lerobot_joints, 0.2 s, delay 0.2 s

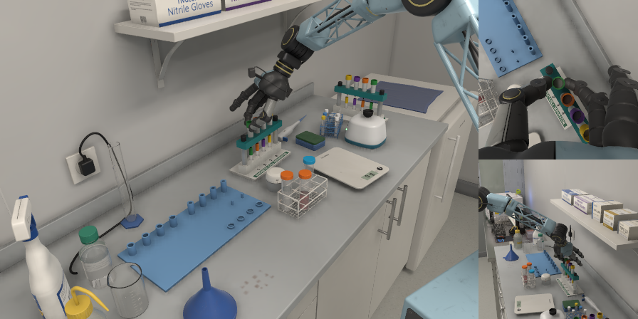R joints 7 37 7 82 35 57 -9, 862 112 1077, 16 54 -82, 97 -22 5, 18, tips 0 -22 175, 30 99 175, 0 19 177, -30 96 176. Torso joints 480. Base. Camera -106 710 1592, 76 -43 -50, -52 -85 -5
{"j1.pos": 7.4, "j2.pos": 37.2, "j3.pos": 6.9, "j4.pos": 82.1, "j5.pos": 35.5, "j6.pos": 57.1, "j7.pos": -9.1, "grip.pos": 12, "thumb_x.pos": 0.0, "thumb_y.pos": -22.0, "thumb_z.pos": 175.2, "index_x.pos": 30.3, "index_y.pos": 98.9, "index_z.pos": 175.1, "middle_x.pos": 0.0, "middle_y.pos": 19.3, "middle_z.pos": 177.3, "ring_x.pos": -30.3, "ring_y.pos": 95.8, "ring_z.pos": 176.0, "t1.pos": 479.5, "forward.pos": 0.0, "left.pos": 0.0, "turn_left.pos": 0.0}

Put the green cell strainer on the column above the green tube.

{"j1.pos": 7.4, "j2.pos": 37.2, "j3.pos": 6.9, "j4.pos": 82.2, "j5.pos": 35.5, "j6.pos": 57.0, "j7.pos": -9.0, "grip.pos": 13, "thumb_x.pos": 0.0, "thumb_y.pos": -23.0, "thumb_z.pos": 175.2, "index_x.pos": 30.3, "index_y.pos": 98.8, "index_z.pos": 175.1, "middle_x.pos": 0.0, "middle_y.pos": 20.4, "middle_z.pos": 177.4, "ring_x.pos": -30.3, "ring_y.pos": 95.1, "ring_z.pos": 176.1, "t1.pos": 479.4, "forward.pos": 0.1, "left.pos": 0.0, "turn_left.pos": 0.0}
